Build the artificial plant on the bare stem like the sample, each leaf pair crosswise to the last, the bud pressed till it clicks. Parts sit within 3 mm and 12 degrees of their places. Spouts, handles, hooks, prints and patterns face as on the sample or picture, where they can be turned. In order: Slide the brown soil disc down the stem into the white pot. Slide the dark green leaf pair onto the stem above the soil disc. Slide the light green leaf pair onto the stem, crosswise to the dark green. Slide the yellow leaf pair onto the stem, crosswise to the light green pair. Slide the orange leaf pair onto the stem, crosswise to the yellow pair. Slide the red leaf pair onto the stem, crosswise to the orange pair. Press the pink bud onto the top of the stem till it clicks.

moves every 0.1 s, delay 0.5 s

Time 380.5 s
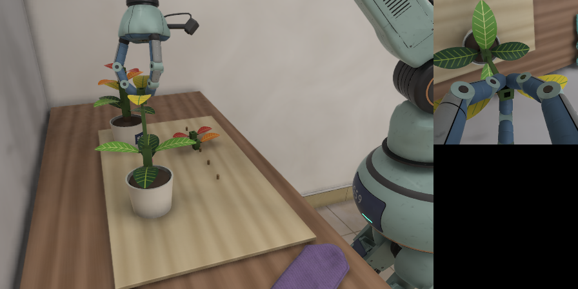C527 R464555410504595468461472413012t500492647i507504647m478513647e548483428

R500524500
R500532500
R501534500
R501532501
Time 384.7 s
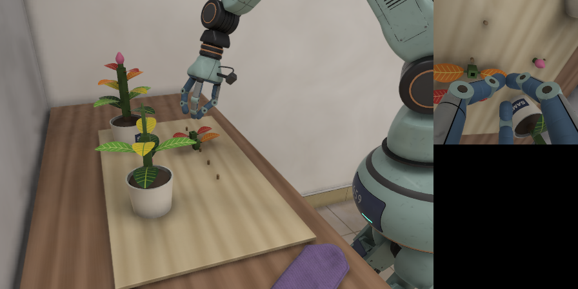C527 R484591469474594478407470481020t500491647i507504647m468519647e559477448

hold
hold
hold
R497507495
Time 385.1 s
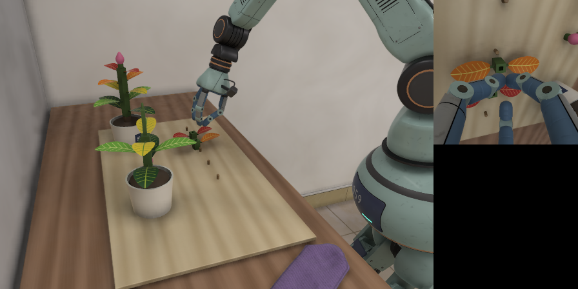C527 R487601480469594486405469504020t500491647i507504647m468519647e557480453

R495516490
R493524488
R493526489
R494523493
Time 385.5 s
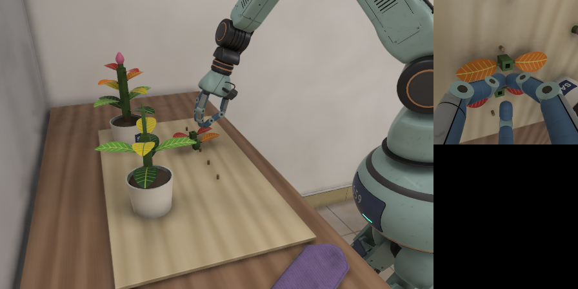C527 R488602481468594486405469506020t500491647i507504647m468519647e557481454

R497517498
R499509500
hold
Rt500499500
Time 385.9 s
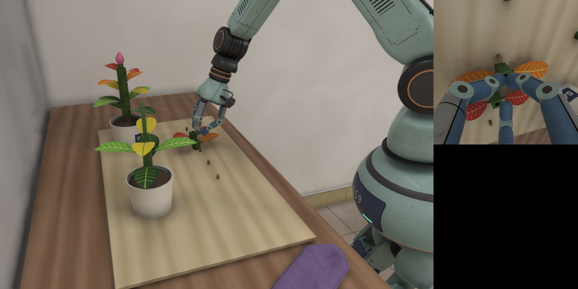C527 R486608478468594486405469506020t500491647i507504647m468519647e553483454

Rt500498500
R499501500t500497500m504497500
Rt500497501m503498501
R500501500t500497502m503498501
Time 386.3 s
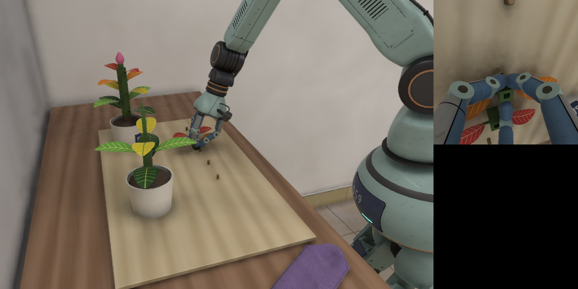C527 R485615476468594486405469506019t500493646i507505647m468519647e549488455

Rt500498502m504498500
Rt500499502m505497500
Rm505497499
Rm505497499
Rm504497499
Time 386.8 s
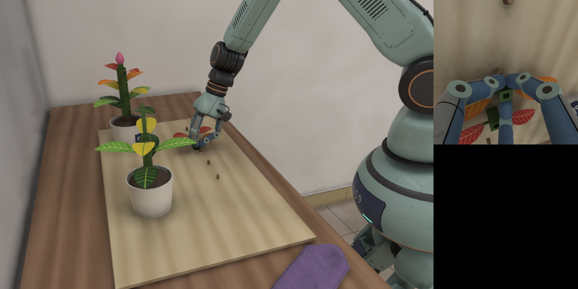C527 R484615476468594486405469506018t500492646i507504647m470517647e549488455

Rt500497501m505497499
Rm504497500
Rt500496501m504497500
Rm504497499
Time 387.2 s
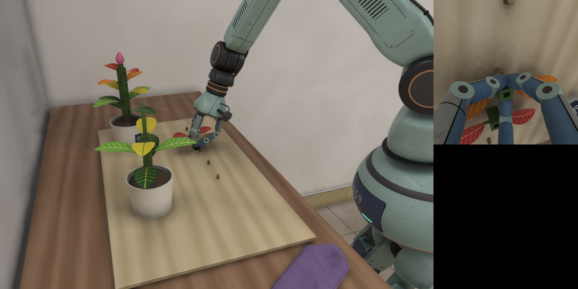C527 R485615476468594486405469506014t500493647i507505647m475515647e549488455

Rt500496500m506496498
R500500500t500496501m507496498
R501492500i499500499m507496498
R501481498t500498502i498501499
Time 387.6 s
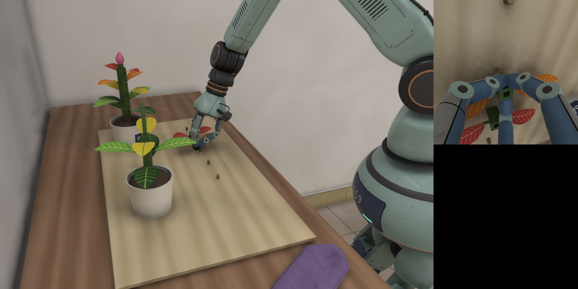C527 R484615476468594486405469506013t500492647i507504647m476514647e549488455

R498469493500501500500t500503500i498504499m505498498
R496461486500502500500t500505500i497505499m505499498
R493458478500504500500t500506499i496504499m504500498
R491459471500505500500t500506498m503500498
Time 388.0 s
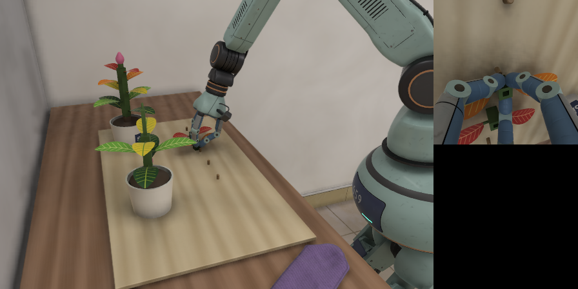C527 R484615476468594486405469506013t500490646i508503647m478512647e549488455

R490461466500506500500
R489462464499506500500
R488462462499506500500
R487464461499507500500
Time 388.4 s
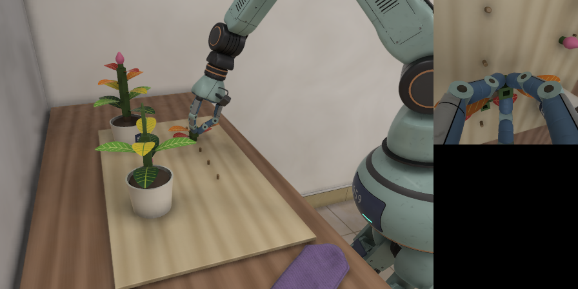C527 R483601472468594487405469508013t500491648i508505647m478513647e555481450

R486465459500507500500
R487467458500507500500
R486468458499507500500
R486469457499507500500
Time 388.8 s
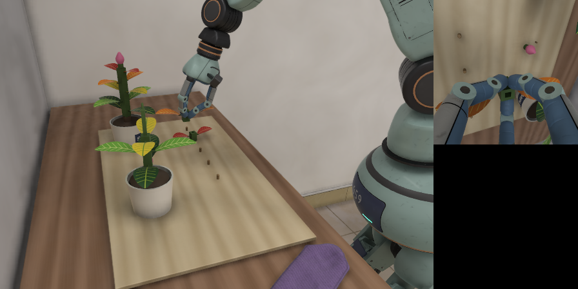C527 R478582455467594490407469517013t500494647i507507647m477515647e565471437

R486470456499507501500
R486471456499507501500
R487473458499506500500
R488477462499505500500
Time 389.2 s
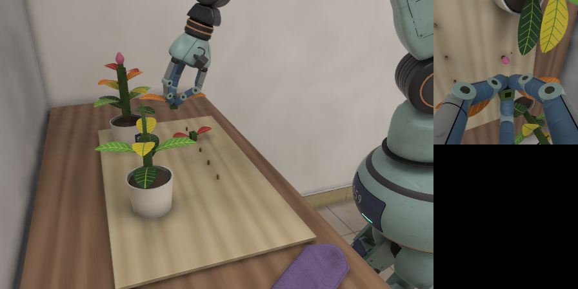C527 R473568439466594494409468526013t500494647i507507647m477515647e570469431

R491484472499504500500
R494490481500503500500
R497495491
R499498497499500501500
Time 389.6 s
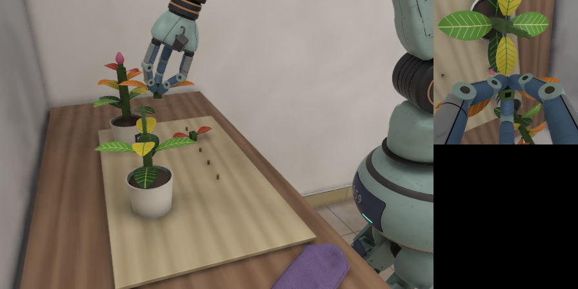C527 R467555420465594497412468535013t500494647i507507647m477515647e572468426

hold
R500500501
hold
hold
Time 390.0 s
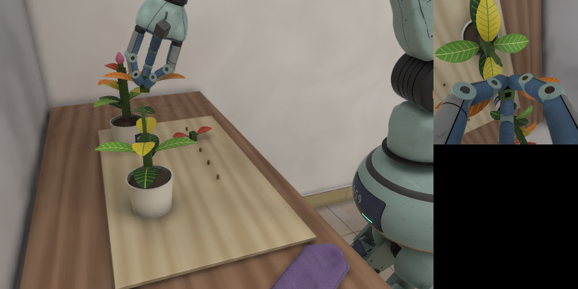C527 R463549409465594499414468540013t500494647i507507647m477515647e569469422

R499506495501498498500
R497511490501496496500
R497513491500496497500
R498513495500498498500
R500511498500499499500
